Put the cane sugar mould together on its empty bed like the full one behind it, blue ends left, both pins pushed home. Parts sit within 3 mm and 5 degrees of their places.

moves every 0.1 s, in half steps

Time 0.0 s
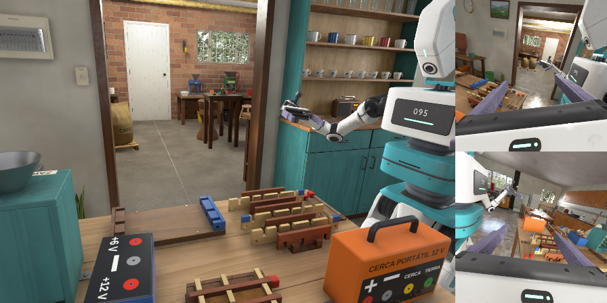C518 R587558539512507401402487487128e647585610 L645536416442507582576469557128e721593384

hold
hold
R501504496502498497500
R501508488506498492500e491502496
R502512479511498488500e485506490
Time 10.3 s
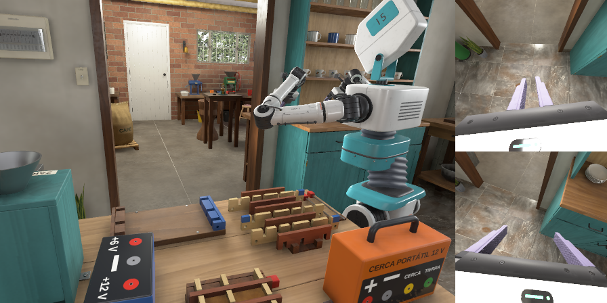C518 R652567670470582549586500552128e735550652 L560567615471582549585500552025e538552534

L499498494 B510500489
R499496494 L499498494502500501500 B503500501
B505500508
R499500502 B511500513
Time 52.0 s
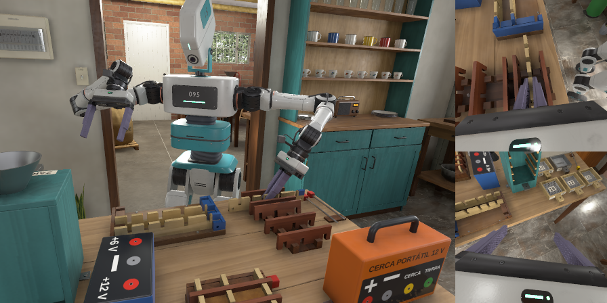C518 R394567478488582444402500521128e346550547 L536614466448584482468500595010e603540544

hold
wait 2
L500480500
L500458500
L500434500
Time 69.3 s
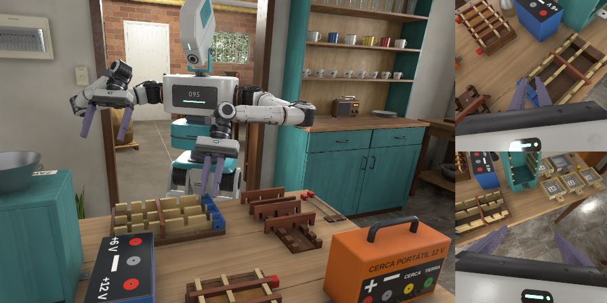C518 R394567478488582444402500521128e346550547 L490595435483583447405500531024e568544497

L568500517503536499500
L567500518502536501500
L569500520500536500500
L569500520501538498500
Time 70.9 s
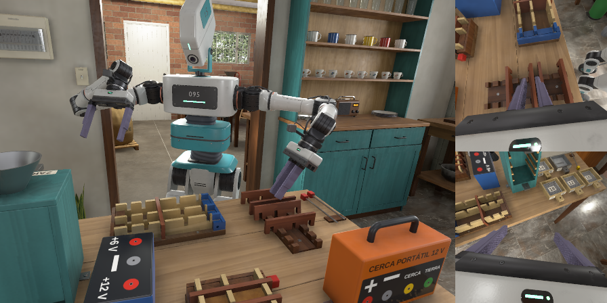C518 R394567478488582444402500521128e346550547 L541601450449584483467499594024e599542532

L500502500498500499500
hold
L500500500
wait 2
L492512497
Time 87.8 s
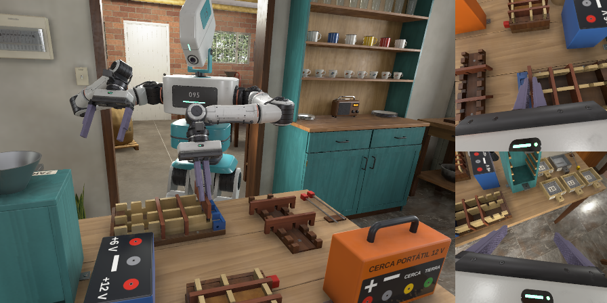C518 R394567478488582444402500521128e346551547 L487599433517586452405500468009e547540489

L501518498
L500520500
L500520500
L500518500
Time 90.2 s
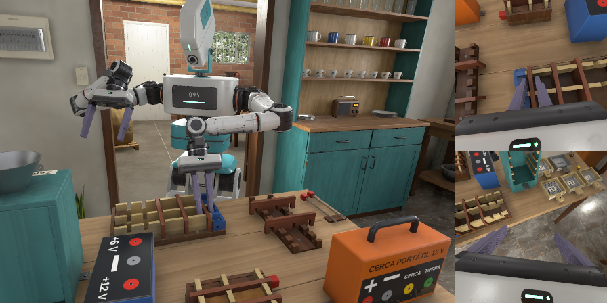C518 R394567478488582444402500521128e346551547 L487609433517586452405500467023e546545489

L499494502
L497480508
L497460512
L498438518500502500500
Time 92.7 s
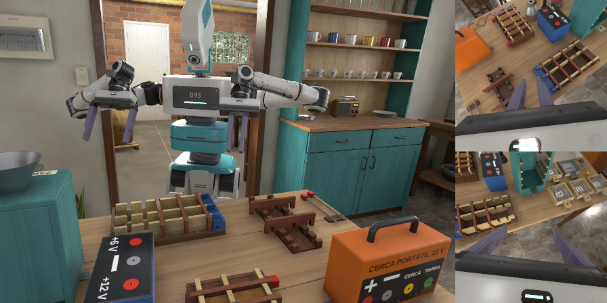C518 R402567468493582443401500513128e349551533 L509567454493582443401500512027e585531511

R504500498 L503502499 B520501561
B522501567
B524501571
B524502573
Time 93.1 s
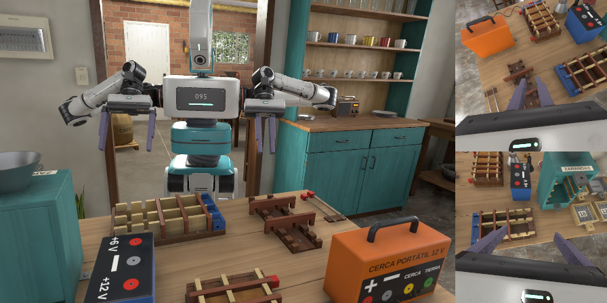C518 R428567446504582443400500492128e362551499 L535567455505582443400500492027e597531526

B524502573
L502498501 B523502570
Le499492502 B521501564
B519501557
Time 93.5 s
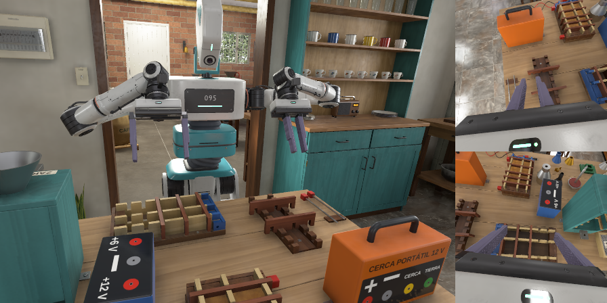C518 R459567430516582445404500471128e383551467 L562567461517582445405500470027e607530545

B516501548
L498500499 B512501537
B507500524
R497500501 B503500511
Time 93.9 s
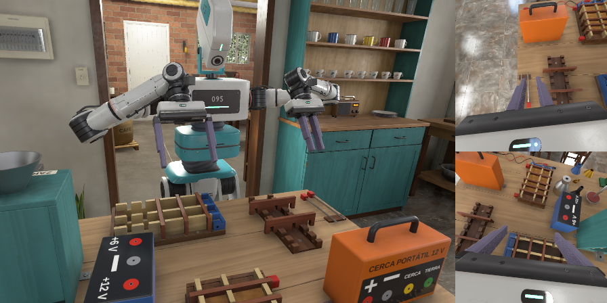C518 R477567424523582448408500460128e398551452 L576567467523582448409500459027e610530555

R494500501 L496498499
hold
L500500500
hold
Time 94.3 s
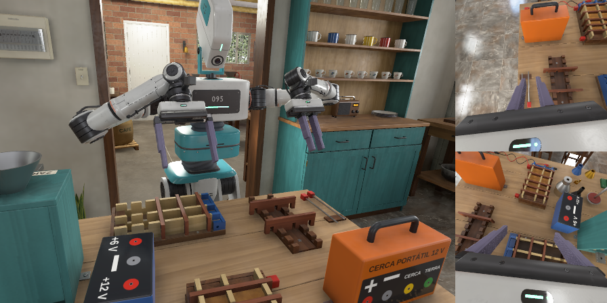C518 R477567424523582448409500459128e398551452 L575567468524582448409500459027e610530555

hold
R513504502500494500491e496494499
R528510502500484500474e497484501
R544514503500476500500
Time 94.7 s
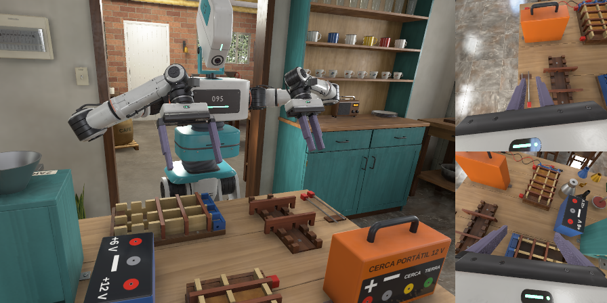C518 R481568424527582450412500452128e397549452 L576567468524582448409500459027e610530555

R556518506500470500460
R565522507500466500460
R569524508500464500462
R569524508500462500500
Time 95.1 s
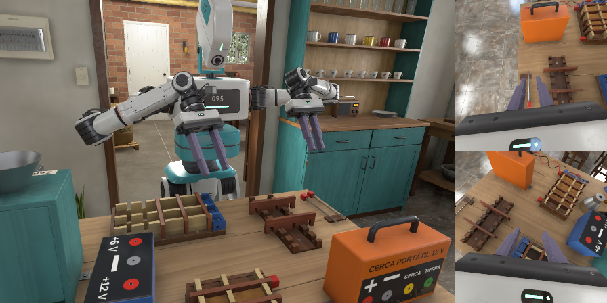C518 R496573426539582459428499431061e402552450 L576567468524582448409500459027e610530555

R569522508501462498485
R569522508501462498500
R569524508500462500489
R568524510500462500500
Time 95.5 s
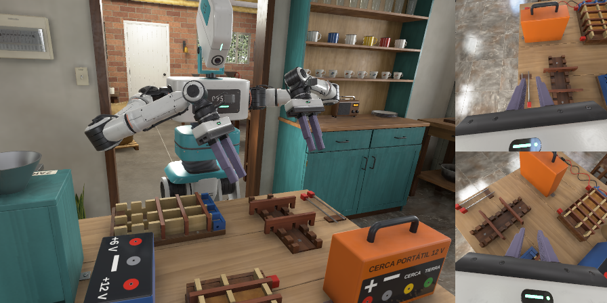C518 R512579427549583473452500413035e410555449 L576567468524582448409500459027e610530555

R568522510498462499492
R567522509498464499500
R567522509500464500497
R565522510500462500500
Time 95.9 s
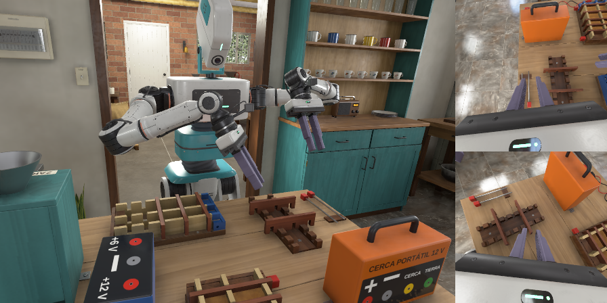C518 R527584429555583488479500402024e420557448 L576567468524582448409500459027e610530555

R565522510498462499500
R567522509498462499500
R564522509500464500500
R564524509500464500500
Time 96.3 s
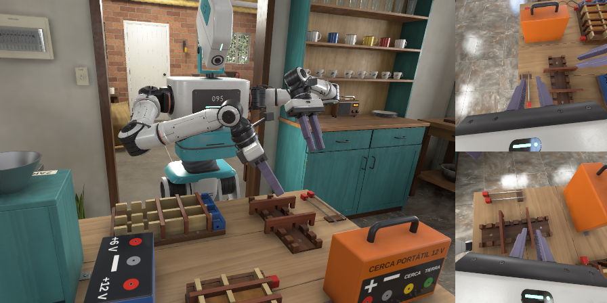C518 R541589432556583504508500400024e434558448 L576567468524582448409500459027e610530555

R564524509498464499500
R558528507498466499500
R547534505498472499500
R529538503498482499500
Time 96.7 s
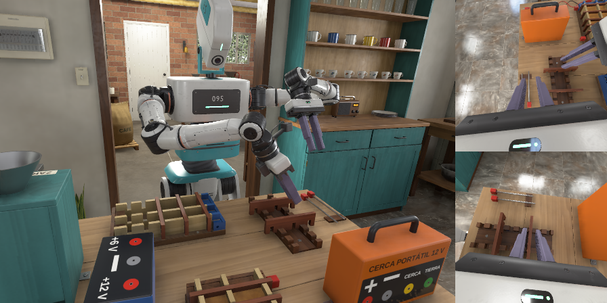C518 R553596433553583517531500405024e449557452 L576567468524582448409500459027e610530555

R512536501
R503522499
R500506500500500500500
hold
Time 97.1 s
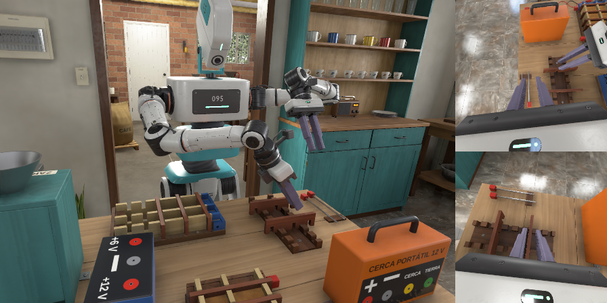C518 R554600433553583518533500406024e451558453 L576567468524582448409500459027e610530555

hold
hold
R508514503
R516528506
R523540508
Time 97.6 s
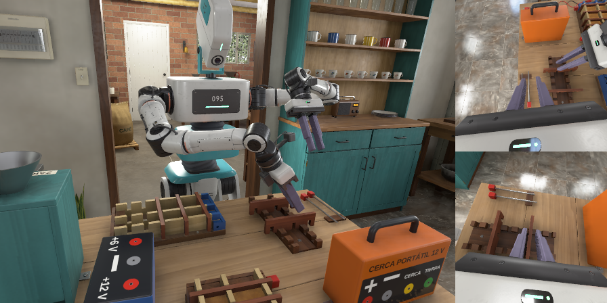C518 R556603434553583518533500406024e453559454 L576567468524582448409500459027e610530555

R525542509
R524536511500498500500
R517528507
R508514503
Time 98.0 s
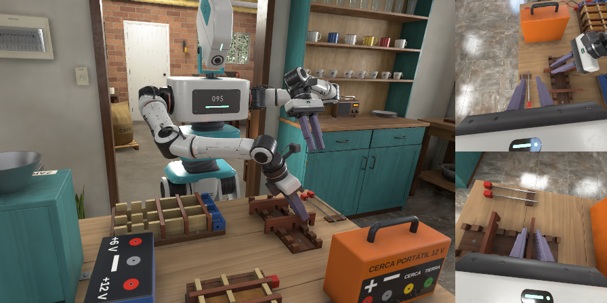C518 R561611436553583519534500406024e458561457 L576567468524582448409500459027e610530555

R502504501
hold
R500500500500500500476
hold
hold
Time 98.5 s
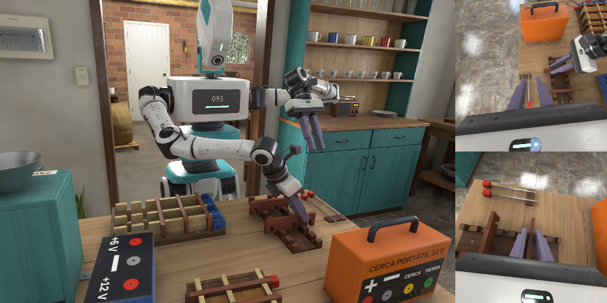C518 R561611436553583519534500406024e458562457 L576567468524582448409500459027e610530555

hold
hold
hold
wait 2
R500480500
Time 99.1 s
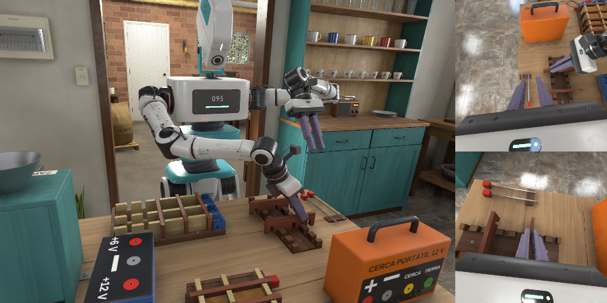C518 R561611436553583519534500406009e458562457 L576567468524582448409500459027e610530555

R500456500
R498430499
R492418497500504500500
R461430493500516500500
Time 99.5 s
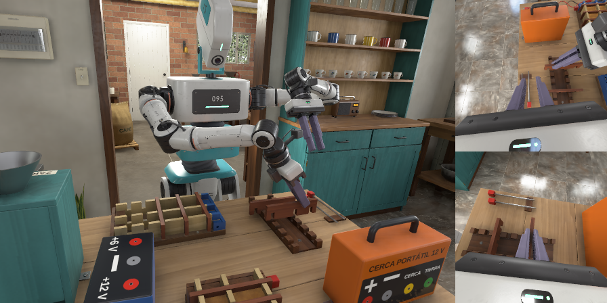C518 R560598436553583518532500405009e457555454 L576567468524582448409500459027e610530555

R428454488500526500500
R409478482500532500500
R401494482503536499500e393526484
R399502483503538499500
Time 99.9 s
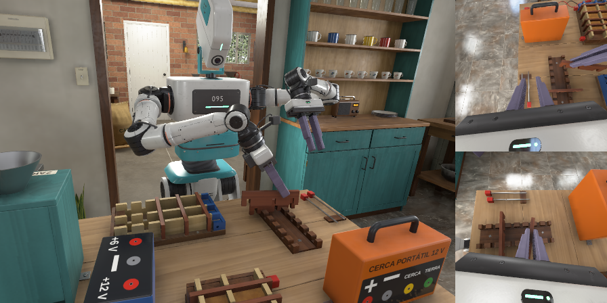C518 R542591432556583504509499400009e435558449 L576567468523582448409500459027e610530555

R397504481502536501500
R398502480502536501500
R398502480502538501500
R397502481502538501500
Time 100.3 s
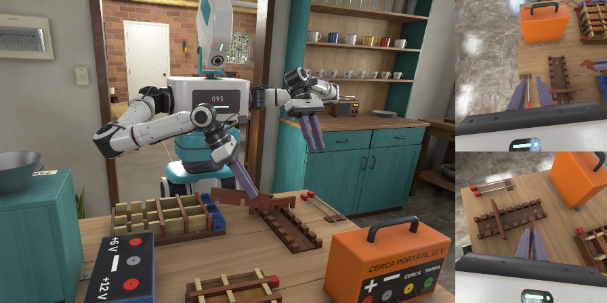C518 R519591428555583488480500402009e412561450 L576567468524582448409500459027e610530555

R397500481502536501500
R397502481502536501500
R397502481502538501500
R397500481501538503500
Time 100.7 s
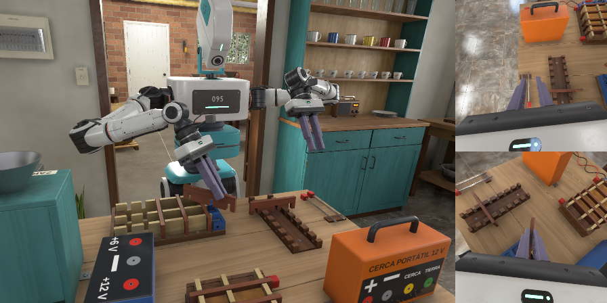C518 R496591424550583473452500412009e392559456 L576567468524582448409500459027e610530555

R396500483501538503500
R396502483500536500500
R396500483500536500500
R396500483502538501500
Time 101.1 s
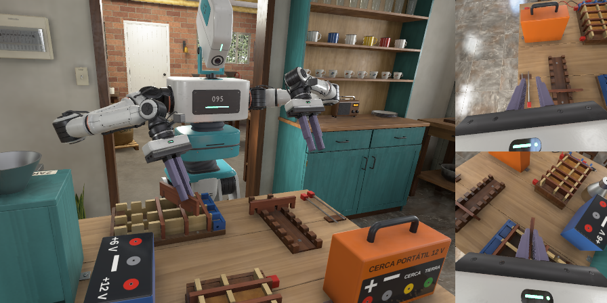C518 R472591420540583460429500429009e375555466 L576567468524582448409500459027e610530555

R396500483502538501500
R394502482499536502500
R396502483499536502500
R404504486502534501500
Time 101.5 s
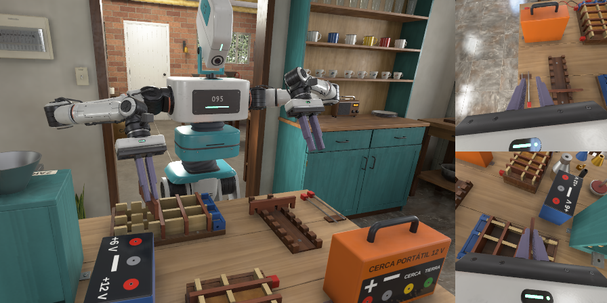C518 R449591416527583450412500453009e362546479 L576567468524582448409500459027e610530555

R417510488502530501500
R447522493500520500500
R477528499500508500500
R493520500
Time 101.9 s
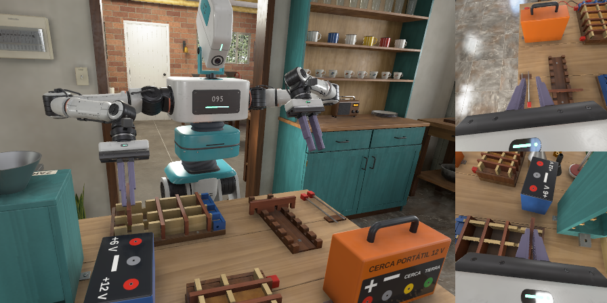C518 R436596415519583447406500467009e357540486 L576567468524582448409500459027e610530555

hold
hold
hold
hold
R498506499500502500500
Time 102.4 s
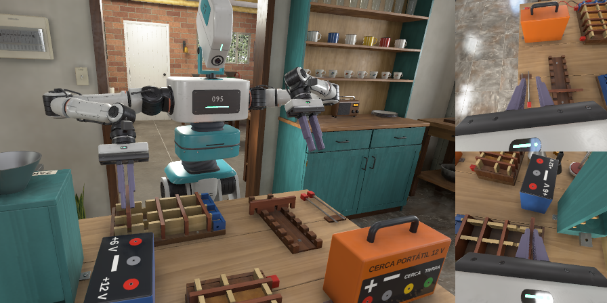C518 R436597415519583447406500467009e357540486 L576567468524582448409500459027e610530555

R497514501
R499520502
R500520500
R500520500
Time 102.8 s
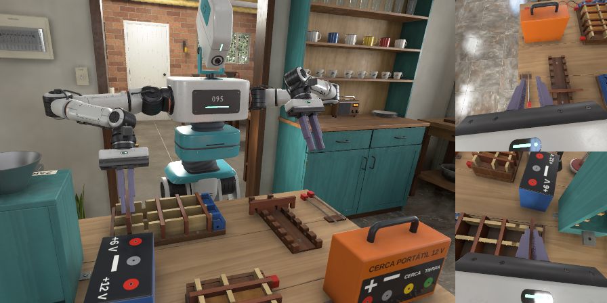C518 R436601415518583447405500467009e357541486 L576567468524582448409500459027e610530555

R500520500
R500520500
R500518500
R500518500
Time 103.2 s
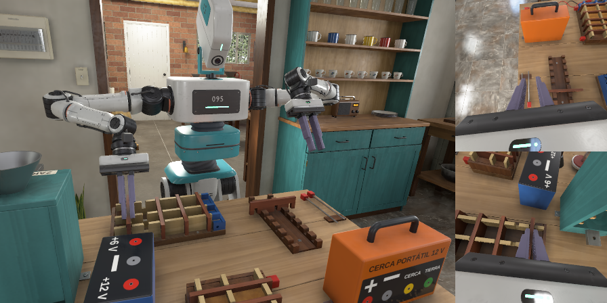C518 R436605415518583447405500468009e357541486 L576567468524582448409500459027e610530555

R500520500
R500520500
R500516500
R500510500
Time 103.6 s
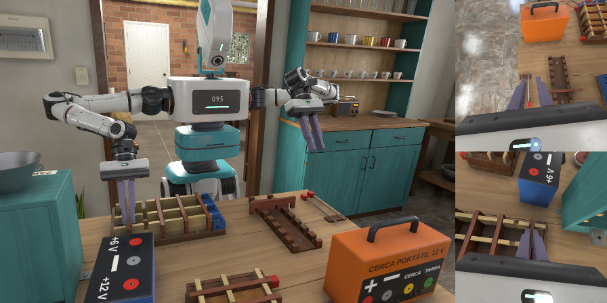C518 R436609415518583447405500467009e358542485 L576567468524582448409500459027e610530555

R500506500
hold
hold
R499502502500500500514
hold
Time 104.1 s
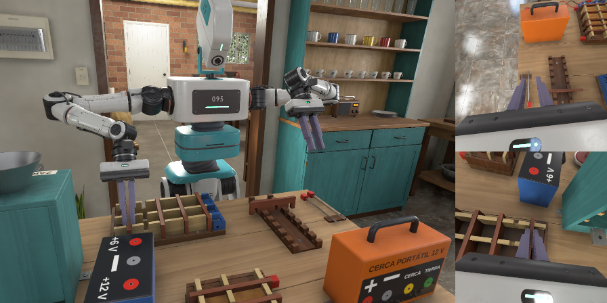C518 R435609415518583447405500468011e358542485 L576567468524582448409500459027e610530555

R500502500
hold
R500496500
R499482504
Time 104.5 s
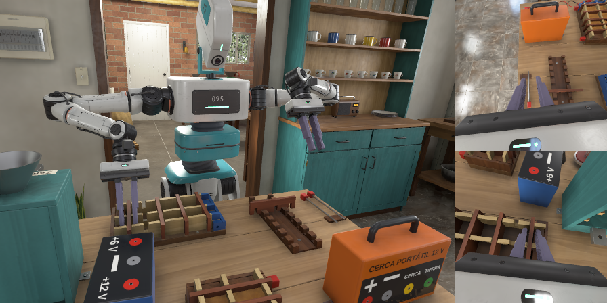C518 R435609415518583447405500468023e358542486 L576567468524582448409500459027e610530555

R498462511
R503440521500496500500
R514430529500492500500
R545452533502480501500
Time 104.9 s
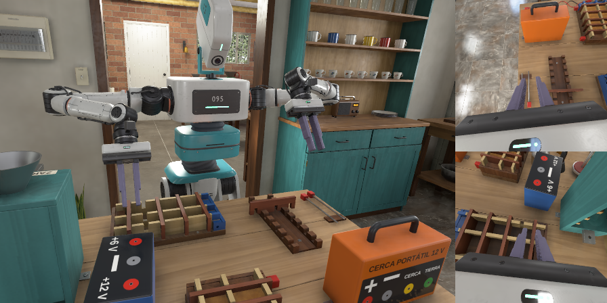C518 R438596420521583448407500463023e356538488 L576567468524582448409500459027e610530555

R577480532502468501500
R593494531502464501500
R594498532500464500500e537544448
R591500532500462500500e541536450
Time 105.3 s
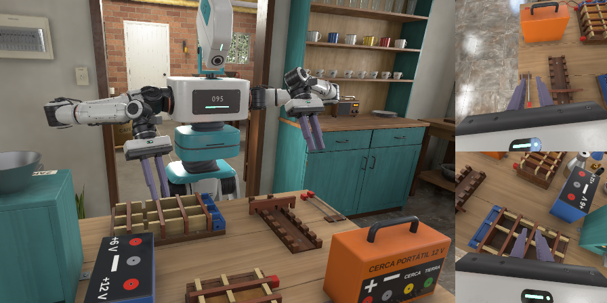C518 R458595427534583456421500439023e362547478 L576567468524582448409500459027e610530555

R591500532500462500500
R593500531500464500500
R591502532502464501500
R591500532502464501500
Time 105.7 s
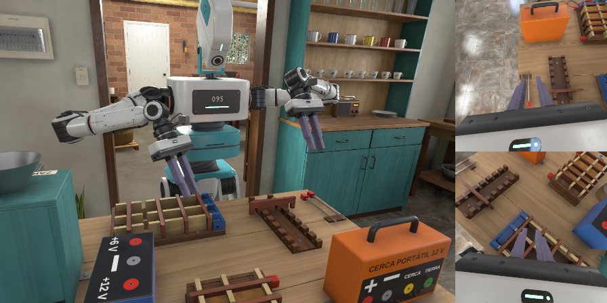C518 R479595435544584468442500419023e375556467 L576567468524582448409500459027e610530555

R590500531500464500500
R589502533500464500500
R590500534501464498500
R590500534501462498500
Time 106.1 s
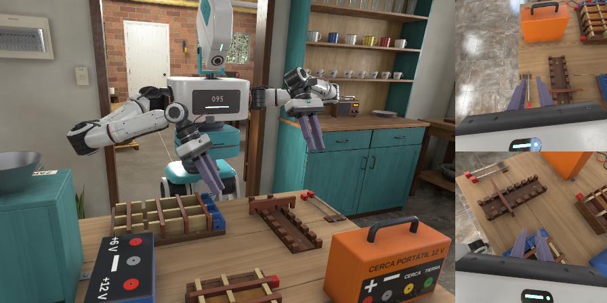C518 R499595442551584482467500406023e391562457 L576567468524582448409500459027e610530555

R589498533500462500500e576506469
R588500535500464500500
R589500533500464500500
R587500532500464500500
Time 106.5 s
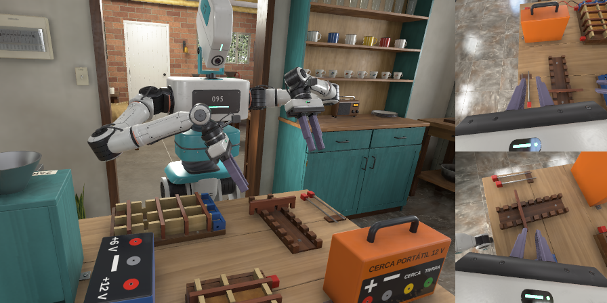C518 R519595450553585498495500400023e410563451 L576567468524582448409500459027e610530555

R586500534500464500500
R586498534500464500500
R584500532500466500500
R576508530501468498500
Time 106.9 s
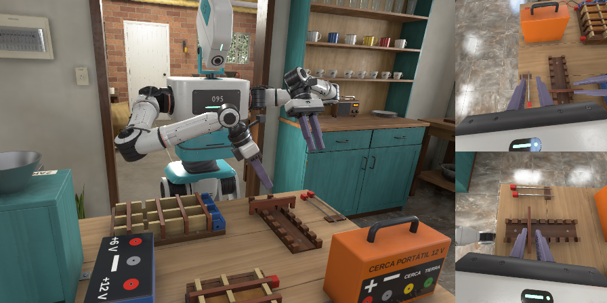C518 R538595457551585513523501403023e430562449 L576567468524582448409500459027e610530555

R564516526499472497500
R539526514498484499500
R516530506500494500500
R503520502
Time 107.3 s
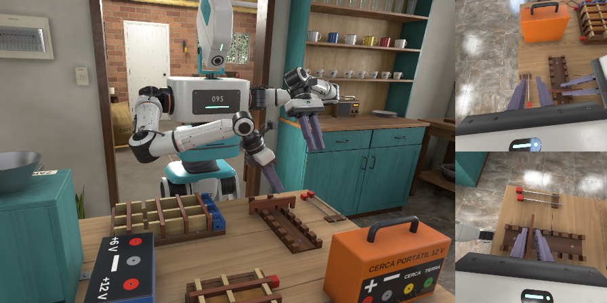C518 R545601460549585518534501406023e440564451 L576567468524582448409500459027e610530555

R500506500
hold
R500500500
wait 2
R508512503
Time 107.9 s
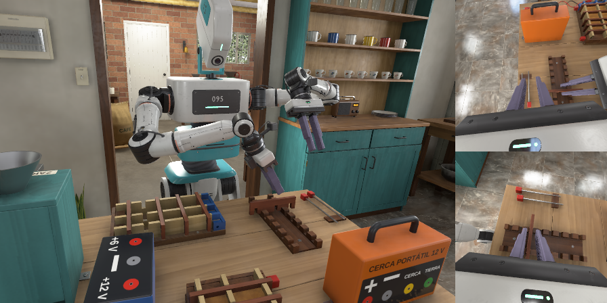C518 R545601460550585518533501406023e439564451 L576567468524582448409500459027e610530555

R517528504
R524540507498500499500
R526544508
R522536507
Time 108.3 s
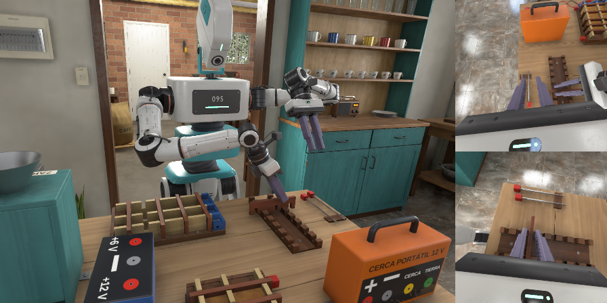C518 R551610462550585518533500406023e443568453 L576567468524582448409500459027e610530555

R516526506
R509516504
hold
hold
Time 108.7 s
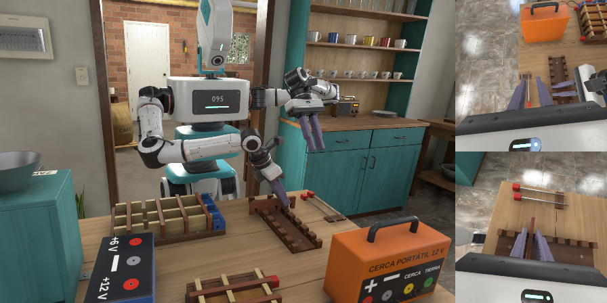C518 R552613462550585518533500406023e445569454 L576567468524582448409500459027e610530555

R498498499500502500477
hold
hold
R500500500
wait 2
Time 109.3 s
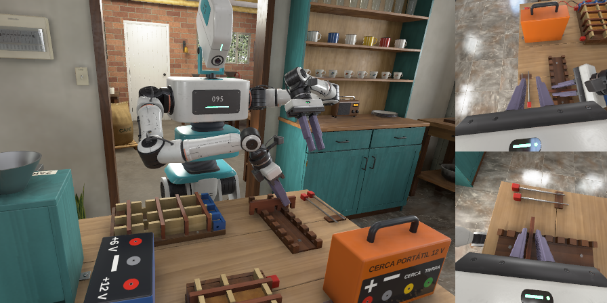C518 R552613462550585517532500405023e444569454 L576567468524582448409500459027e610530555

hold
hold
hold
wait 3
R500480500
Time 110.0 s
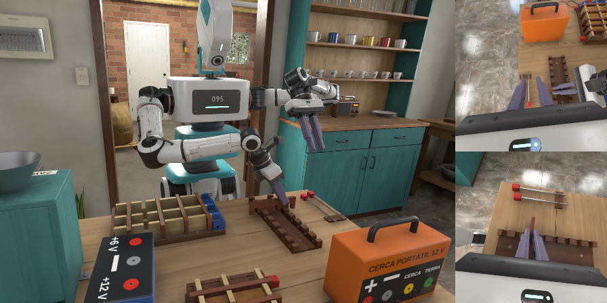C518 R552613462550585517532500405009e444569454 L576567468524582448409500459027e610530555

R500456500
R500432500
R494420498500502500500
R468430486500514500500
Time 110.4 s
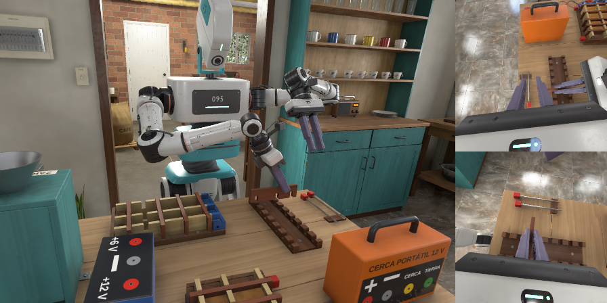C518 R552599462550585516532500405009e445563452 L576567468524582448409500459027e610530555

R439454473500526500500
R422476465500532500500
R416494463502536501500
R416502463502538501500
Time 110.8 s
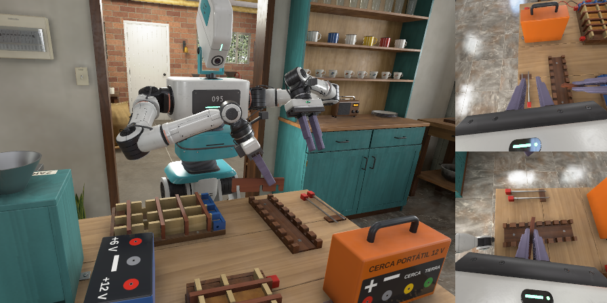C518 R536593455553585504508500400009e429561449 L576567468524582448409500459027e610530555

R415500462502536501500
R414500464502536501500
R415502462499538502500
R415502462499538502500
